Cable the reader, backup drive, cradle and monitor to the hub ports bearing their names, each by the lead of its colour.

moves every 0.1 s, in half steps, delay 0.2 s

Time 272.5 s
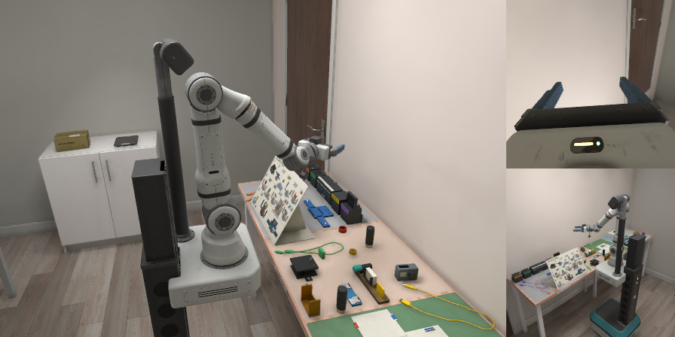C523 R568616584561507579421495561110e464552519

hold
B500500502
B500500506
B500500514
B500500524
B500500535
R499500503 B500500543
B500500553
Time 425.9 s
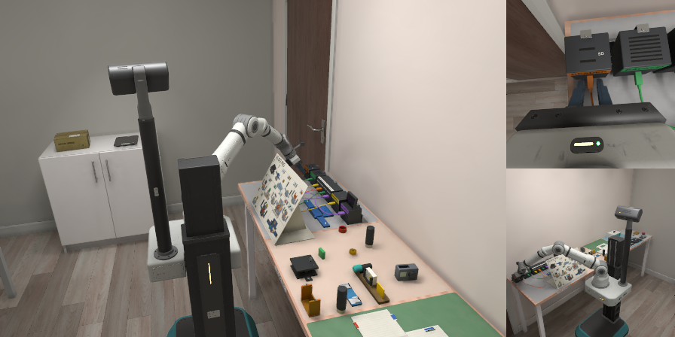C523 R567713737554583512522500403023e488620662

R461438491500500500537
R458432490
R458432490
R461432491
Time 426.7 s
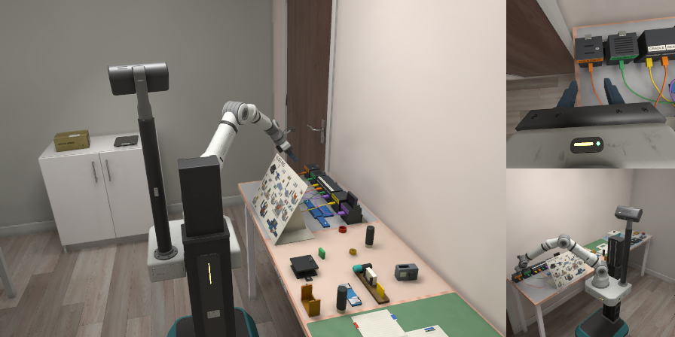C523 R552688734554583513522500403059e476601653

hold
hold
hold
hold
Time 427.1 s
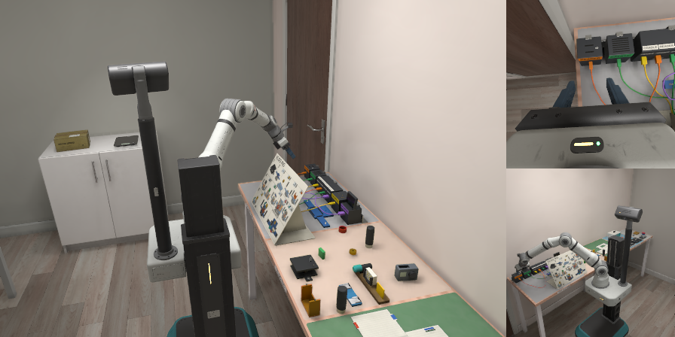C523 R550686734554583513522500402060e476600653

hold
hold
hold
hold
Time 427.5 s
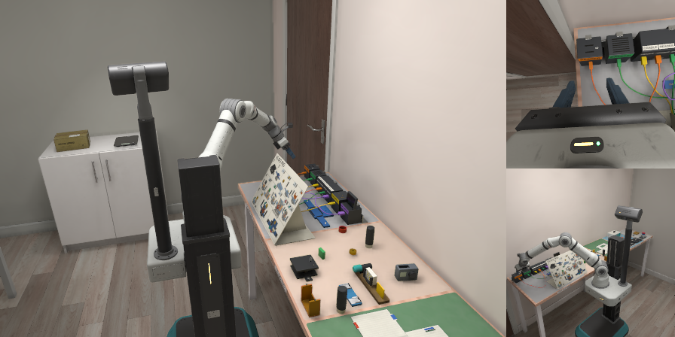C523 R550686734554583513522500402060e476600653

hold
hold
hold
hold
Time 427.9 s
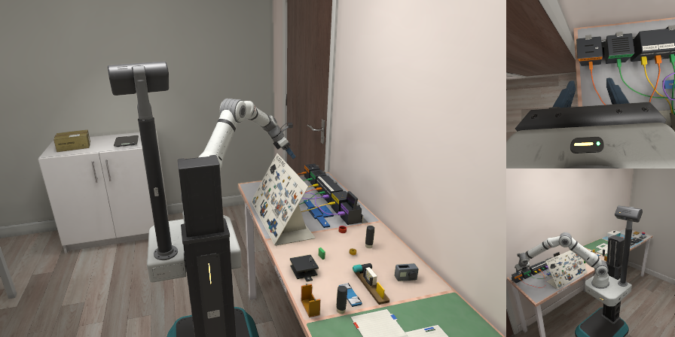C523 R550686734554583513522500402060e476600653

done
